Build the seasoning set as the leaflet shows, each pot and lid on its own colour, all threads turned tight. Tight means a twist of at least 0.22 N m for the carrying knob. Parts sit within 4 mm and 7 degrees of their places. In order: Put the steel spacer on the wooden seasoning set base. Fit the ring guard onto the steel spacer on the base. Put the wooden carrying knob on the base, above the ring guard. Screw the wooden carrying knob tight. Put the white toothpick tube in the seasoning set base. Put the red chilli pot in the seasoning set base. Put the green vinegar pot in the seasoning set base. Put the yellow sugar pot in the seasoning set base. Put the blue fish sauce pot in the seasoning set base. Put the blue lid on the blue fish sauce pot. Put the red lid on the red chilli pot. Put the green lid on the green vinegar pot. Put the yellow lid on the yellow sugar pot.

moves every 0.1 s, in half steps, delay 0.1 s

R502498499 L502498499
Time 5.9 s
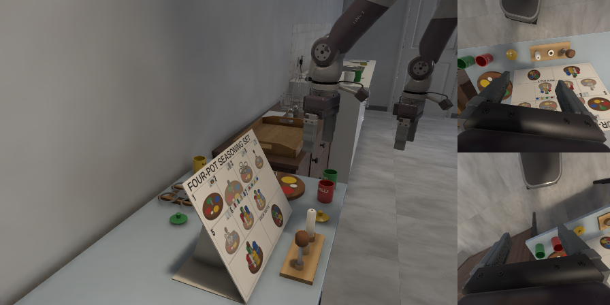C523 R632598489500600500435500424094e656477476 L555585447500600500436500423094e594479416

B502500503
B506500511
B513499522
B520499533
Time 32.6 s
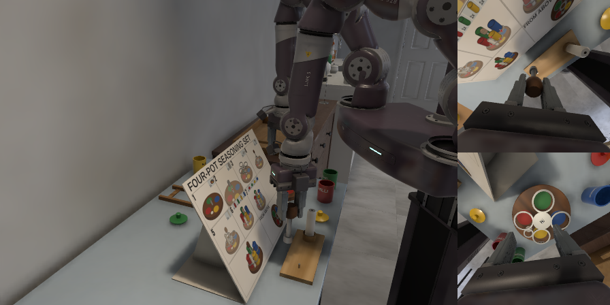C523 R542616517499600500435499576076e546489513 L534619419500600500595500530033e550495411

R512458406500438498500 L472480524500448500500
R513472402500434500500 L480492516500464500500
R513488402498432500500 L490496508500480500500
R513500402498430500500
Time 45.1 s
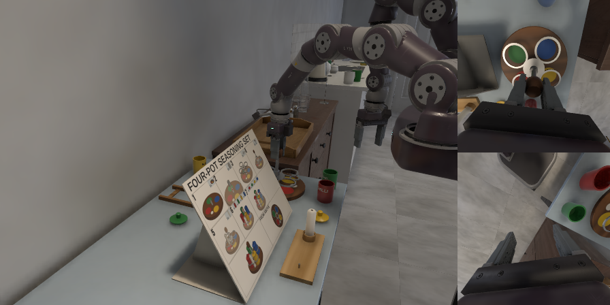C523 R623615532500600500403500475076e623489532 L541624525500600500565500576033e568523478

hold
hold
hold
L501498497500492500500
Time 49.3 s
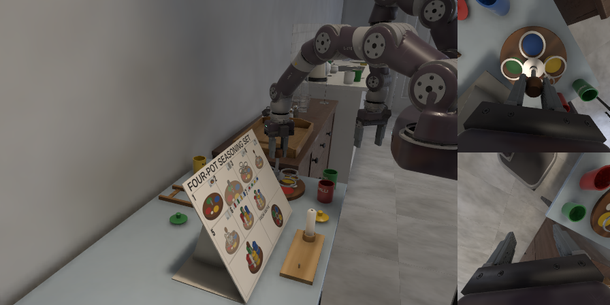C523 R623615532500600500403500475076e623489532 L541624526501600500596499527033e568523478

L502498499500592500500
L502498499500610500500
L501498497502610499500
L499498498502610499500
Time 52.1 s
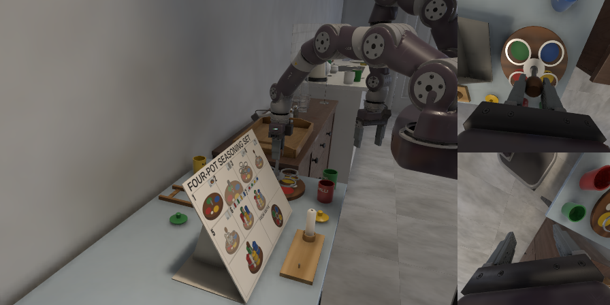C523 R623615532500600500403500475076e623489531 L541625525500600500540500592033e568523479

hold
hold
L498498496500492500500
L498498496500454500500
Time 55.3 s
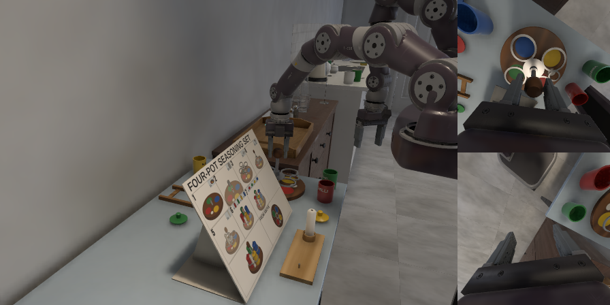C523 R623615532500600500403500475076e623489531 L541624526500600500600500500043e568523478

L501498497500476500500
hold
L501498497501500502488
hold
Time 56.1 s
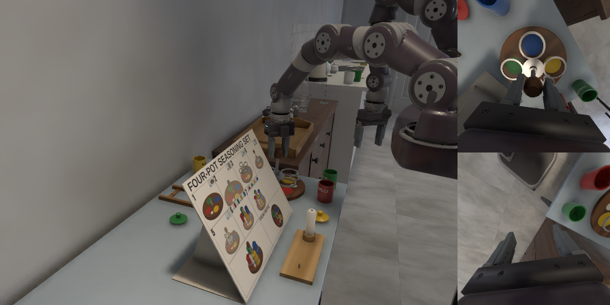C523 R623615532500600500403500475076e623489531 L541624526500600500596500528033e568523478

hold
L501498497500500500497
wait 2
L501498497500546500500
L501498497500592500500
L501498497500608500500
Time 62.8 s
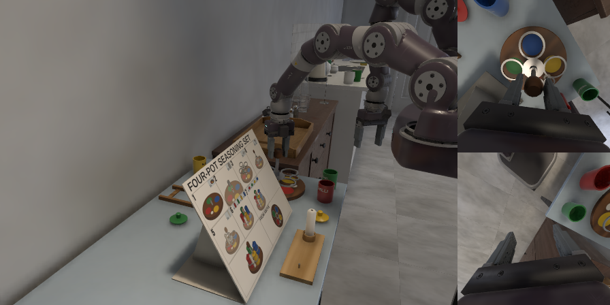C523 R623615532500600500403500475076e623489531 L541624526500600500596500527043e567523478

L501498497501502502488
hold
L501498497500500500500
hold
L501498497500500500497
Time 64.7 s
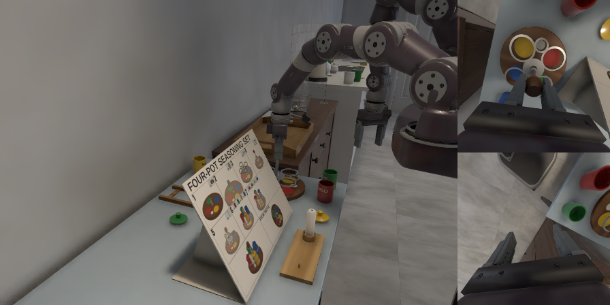C523 R623615532500600500403500475076e623489531 L542625525500600500476500403033e568523478

L498498501502612499500
L498496501502612499500
L499496503500610500500
L499496503500610500500
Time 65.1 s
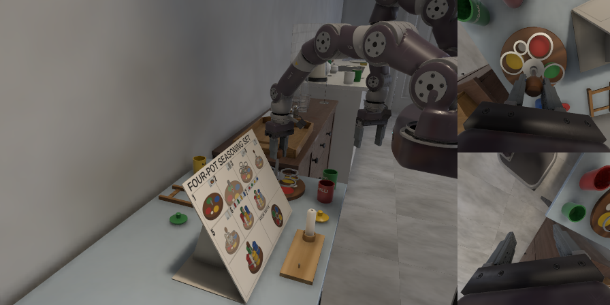C523 R623615532500600500403500475076e623489531 L541625525500600500412500453033e568523478

L499496503502610499500
L499496503502612499500
L501496502502612499500
L501496502502610499500
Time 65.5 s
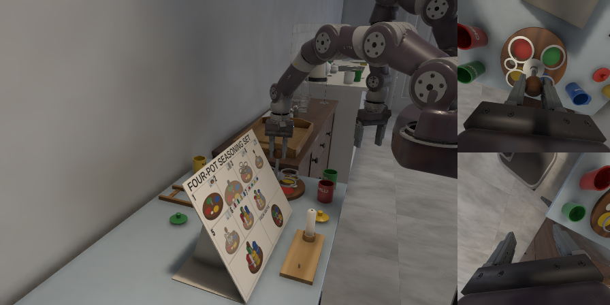C523 R623615532500600500403500475076e623489531 L541625525500600500406500533033e567523478

L501496502502610499500
L501496502502612499500
L501496502502610499500
L503496501502610499500
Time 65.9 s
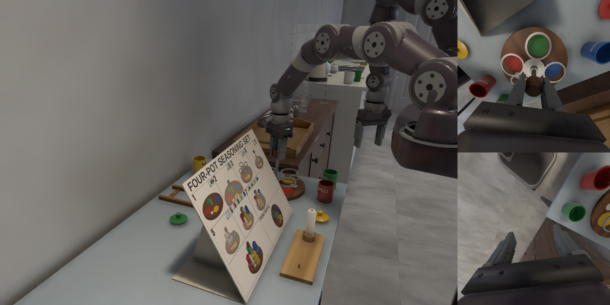C523 R623615532500600500403500475076e623489531 L541625525500600500460500592033e568523478

L503496501502612499500
L503496501500612500500
L503496501500610500500
L503496501502602499510
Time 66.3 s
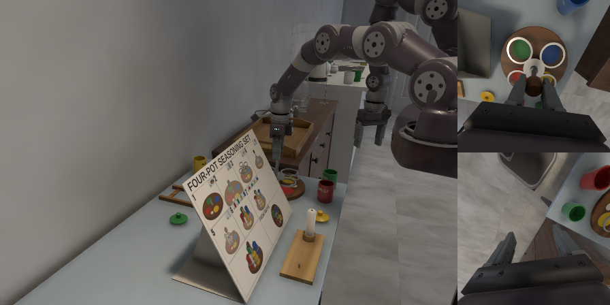C523 R623615532500600500403500475076e623489531 L541625525500600500541500591033e568523478

L502496499502566499500
hold
L501498497500504500500
L501498497500492500500
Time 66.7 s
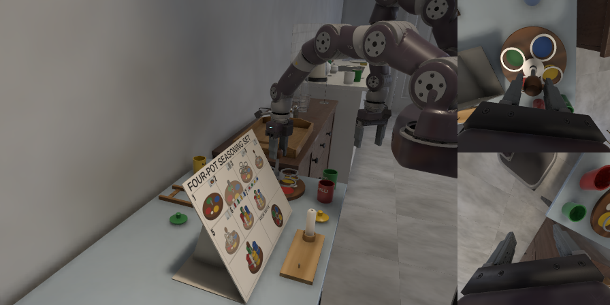C523 R623615532500600500403500475076e623489531 L541624526500600500573500568043e568523478

L501498497500454500500
L501500497500414500500
L501498497500394500500
L501498497500390500500
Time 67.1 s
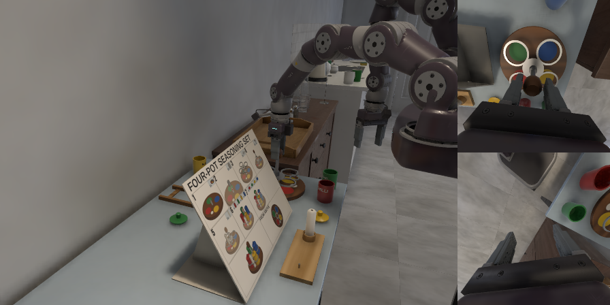C523 R623615532500600500403500475076e623489531 L541624526500600500538500593043e568523478

L501498497500390500500
L500498496500392500500
L500498496498390501500
L501498497498390501500
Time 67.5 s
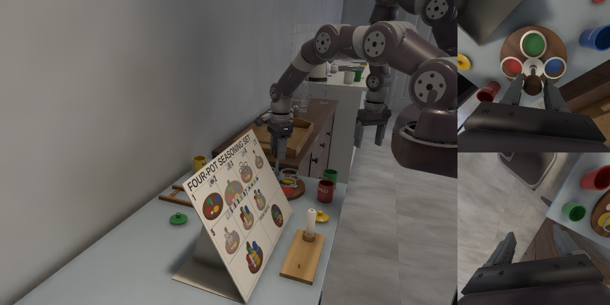C523 R623615532500600500403500475076e623489531 L541624526500600500458500591043e568523478

L502498499500390500500
L501498497501392502500
L500498496501392502500
L501498497500390500500
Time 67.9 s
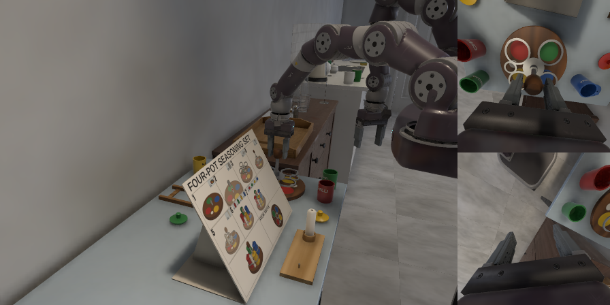C523 R623615532500600500403500475076e623489531 L541624526500600500405500532043e568523478

L501498497500390500500
L501498497500390500500
L501498497500390500500
L501498497500392500500
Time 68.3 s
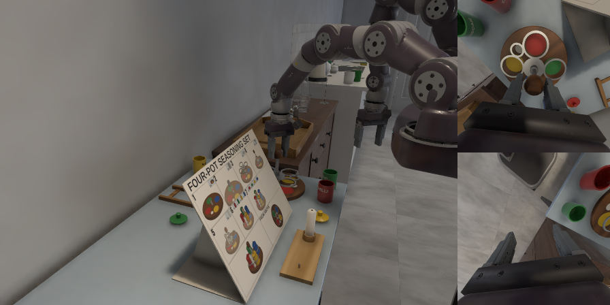C523 R623615532500600500403500475076e623489531 L541624526500600500412500452043e568523478

L501498497500392500500
L501498497500398500500
L501498497500436500500
L501498497500476500500
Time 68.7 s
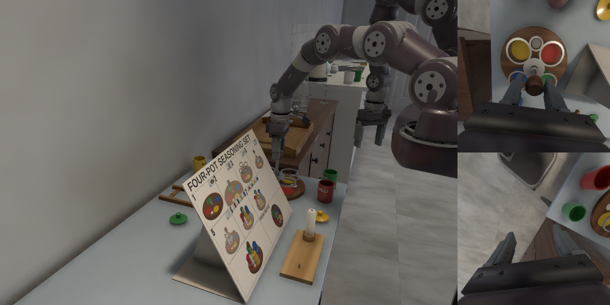C523 R623615532500600500403500475076e623489531 L541624526500600500463500407043e568523478

hold
L499498498500502500488
hold
hold
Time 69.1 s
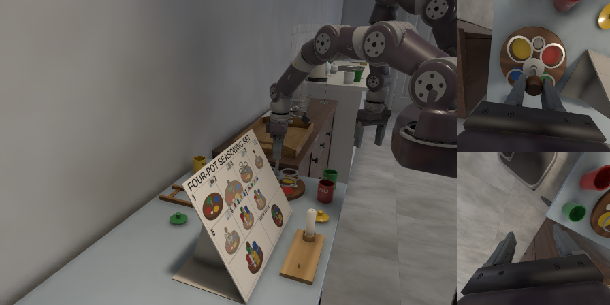C523 R623615532500600500403500475076e623489531 L541624525500600500473500404033e568524478

hold
L502498499501500502497
hold
hold
L502498499502542499500
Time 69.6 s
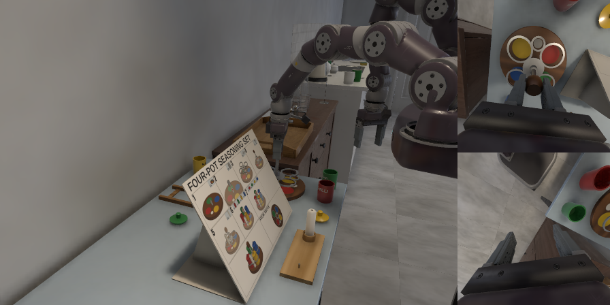C523 R623615532500600500403500475076e623489531 L541624525500600500473500404033e568523478

L502498499502586499500
L502498499500602500500
L502498499500602500500
L500498500500602500500
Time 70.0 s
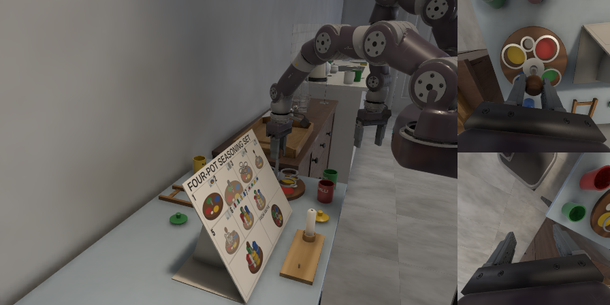C523 R623615532500600500403500475076e623489531 L541625525500600500430500428033e568523478

L500498500502604499500
L500498500502604499500
L500496500500602500500
L500496500500602500500
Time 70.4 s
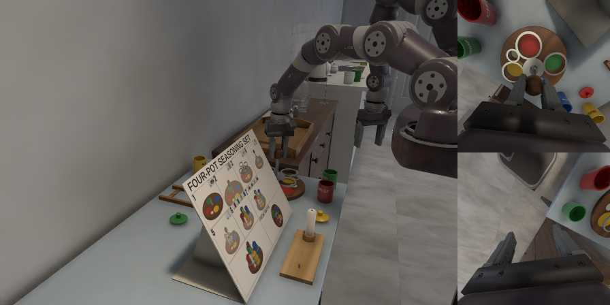C523 R623615532500600500403500475076e623489531 L541625525500600500400500497033e568523478

L500496500502602499500
L500496500502602499500
L500496500500602500490
L500496500500604500500
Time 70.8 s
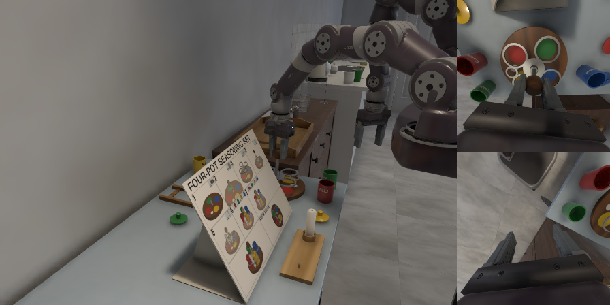C523 R623615532500600500403500475076e623489531 L541625525500600500426500567033e568524478

L500496500502596499500
L500496500502560499500
L500496500502522499500
hold
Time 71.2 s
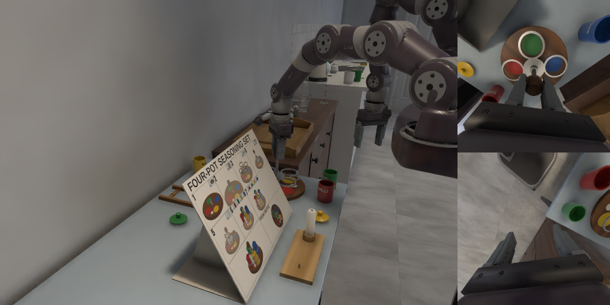C523 R623615532500600500403500475076e623489531 L542625525500600500480500598032e568523478

hold
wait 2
L500500500500504500500
L500504500500512500500
L500510500502518499500
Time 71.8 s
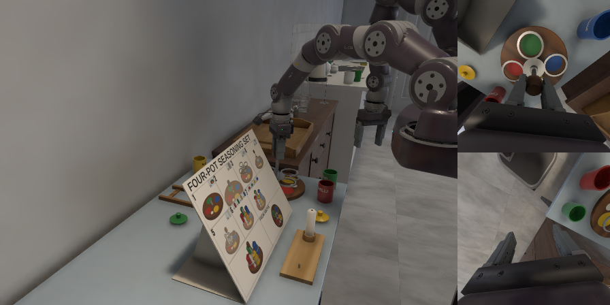C523 R623615532500600500403500475076e623489531 L542625525500600500483500599032e568523478

L500512500502522499500
L500512500500522500500
L500512500499522498500
L500512500499522498500
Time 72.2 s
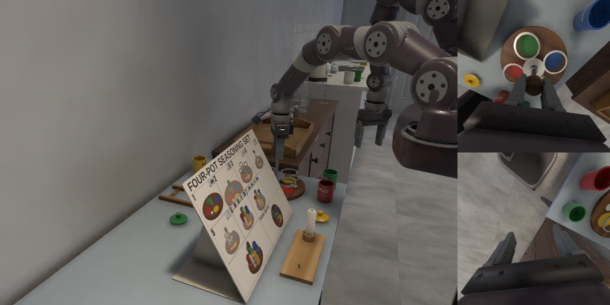C523 R623615532500600501403500475076e623489531 L542625525500600500498500600032e568524478

L500512500500522500500
L500510500500522500500
L500510500500522500500
L500510500500518500500
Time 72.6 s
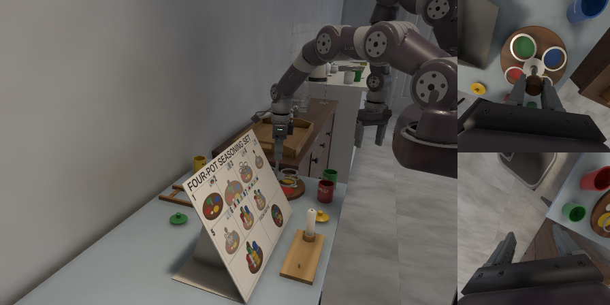C523 R623615532500600501403500475076e623489531 L541625525500600500514500599032e568524478

L500510500500514500500
L500510500499510498500
L500510500499508498500
L500512500500508500500
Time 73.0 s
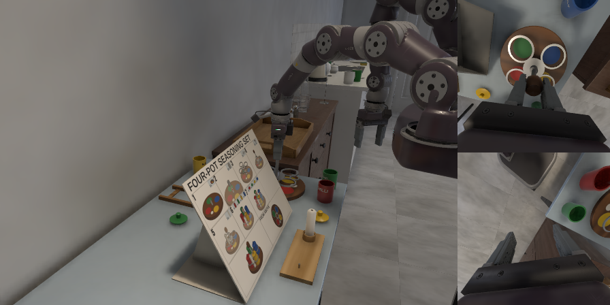C523 R623615532500600501403500475076e623489531 L541625525500600500524500597032e568524478

L500510500500508500500
L500510500500508500500
L500512500500510500500
L500512500500510500500
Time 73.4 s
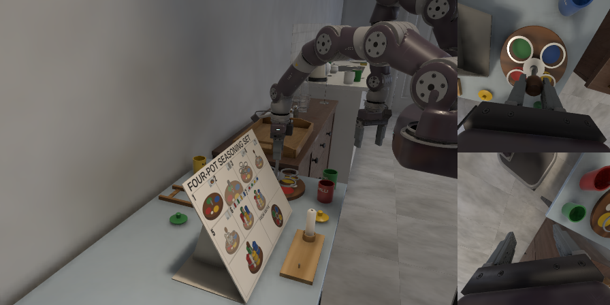C523 R623615532500600501403500475076e623489531 L541625525500600500529500596032e568524478

L500500500500498500500
hold
hold
hold
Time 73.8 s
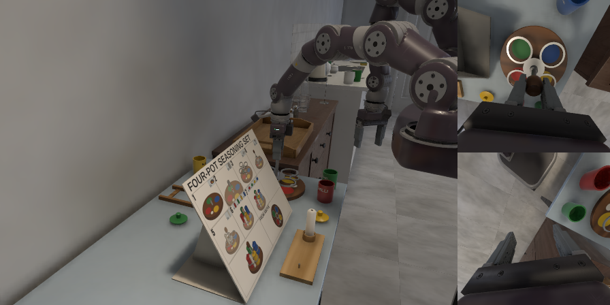C523 R623615532500600500403500475076e623489531 L541625525500600500531500595032e568524478

hold
L501498497500500500500
hold
hold
hold
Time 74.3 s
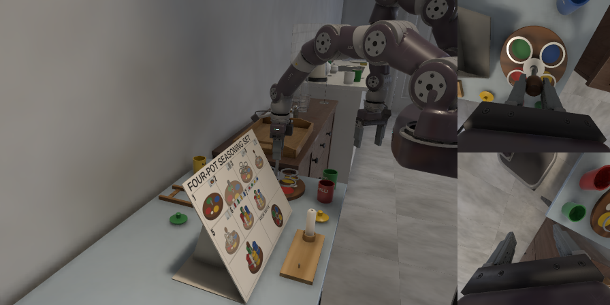C523 R623615532500600500403500475076e623489531 L541625525500600500531499595032e568523478

L501498497500500500516
hold
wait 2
L501496497
L499476498500498500500
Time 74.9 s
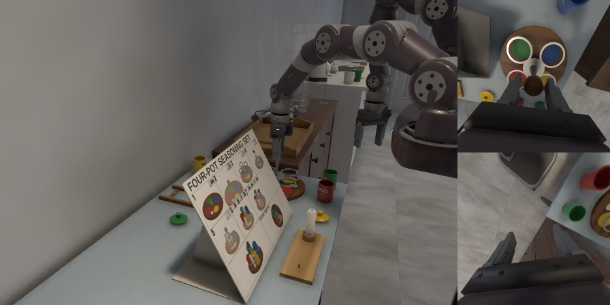C523 R623615532500600500403500475076e623489531 L541625525500600500531500595048e568523478

L499450498500496500500
L503442492
L505446482500498500500
L508458454500496500500
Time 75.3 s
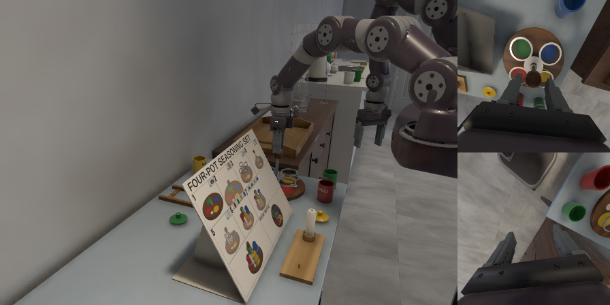C523 R623615532500600500403500475076e623489531 L541617525500600501529499596048e568517477

L515472421500494500496
L519488399499492498500
L520498392499490498500
L521506389497490499500
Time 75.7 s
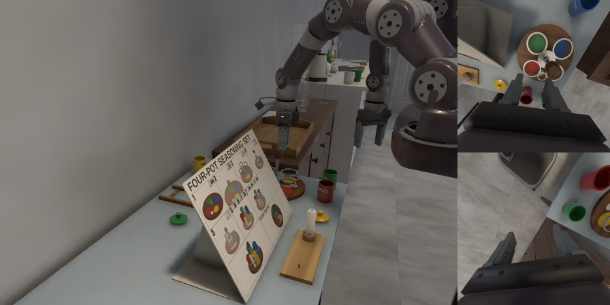C523 R623615532500600500403500475076e623489531 L544611511500600501525499597044e570503469

L520512387497490499500
L521516389498490501500
L521518389498490501500
L521520389497490499500
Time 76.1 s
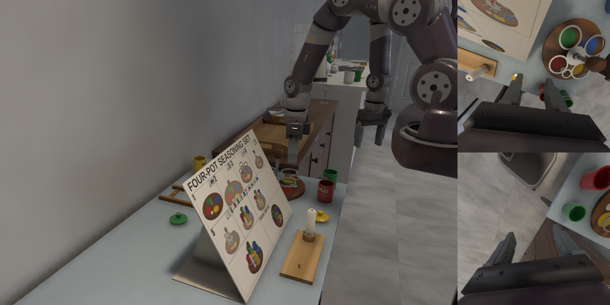C523 R623615532500600500403500475076e623489531 L548613488500600501518499598044e569495459

L522522391499490498500
L521524394500492500500
L521526394498492501500
L519526399497490499500
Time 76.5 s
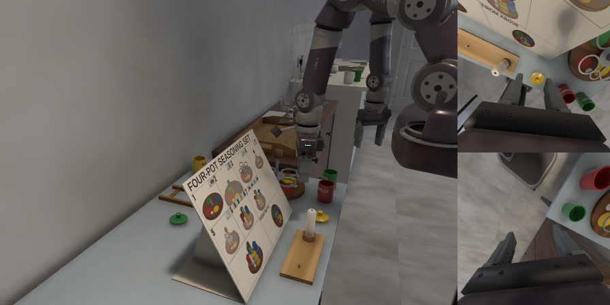C523 R623615532500600500403500475076e623489531 L552618465500600501511499599044e566494450

Re498500501 L517526409498492501500e481518453
L514524429500494500500
L510518453500496500500
L506510477
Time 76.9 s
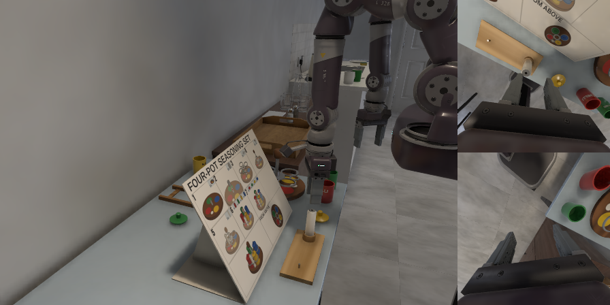C523 R623615532500600500403500475076e623489531 L555624446500600500505500600044e561497441

hold
L500498500
hold
hold
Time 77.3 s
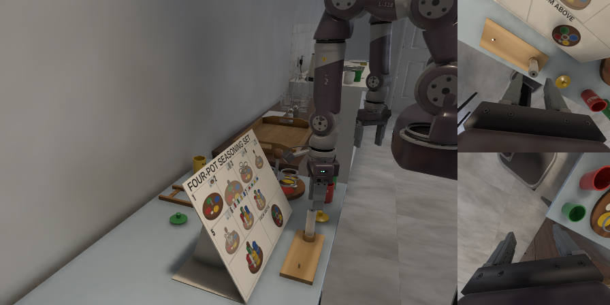C523 R623615532500600500403500475076e623489531 L556625443500600500504500600044e561498439

L496516497
L491536495e469536513
L492544497e465544515
L497542499
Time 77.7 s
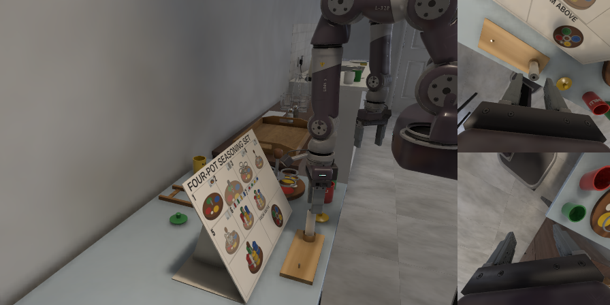C523 R623615532500600500403500475076e623489532 L555629442500600500504500600044e558502440

L500530500
L502516499
L504508498
hold
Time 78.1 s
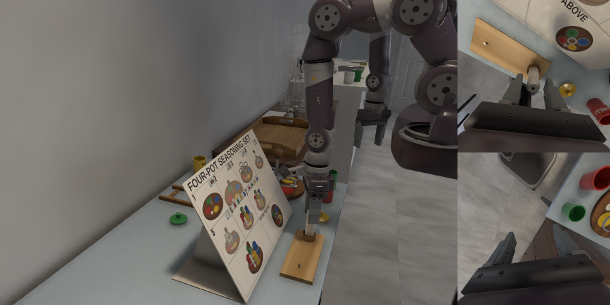C523 R623615532500600500403500475076e623489532 L554636443500600500504500600044e554509442

hold
L502498499500500500475
hold
hold
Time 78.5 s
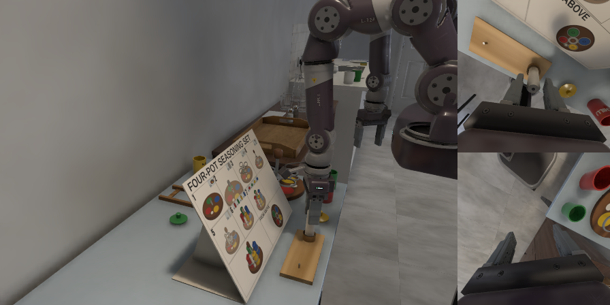C523 R623615532500600500403500475076e623489532 L554636443500600500504500600027e554509442

hold
hold
L499498498500500500495
hold
hold
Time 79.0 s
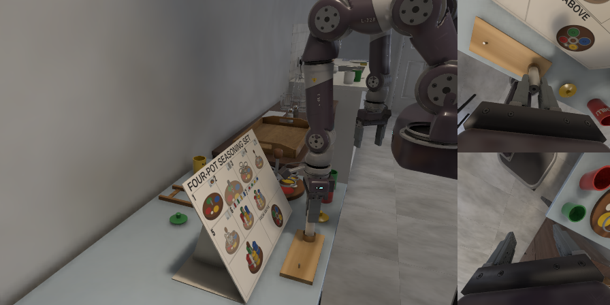C523 R623615532500600500403500475076e623489532 L554636442500600500504500600023e554509442

hold
L502476499
L504452503
L504452518
L502464541
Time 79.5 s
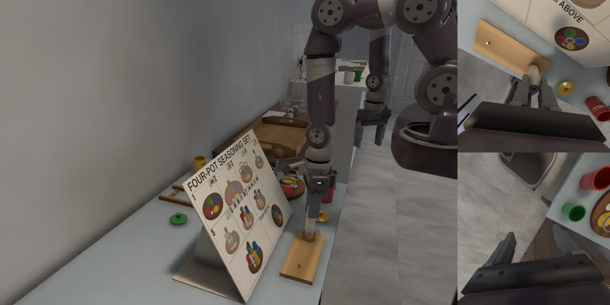C523 R623615532500600500403500475076e623489532 L554631443500600500504500600023e556504441

L501474571
L502480595500498500500
L504482607
L503482610
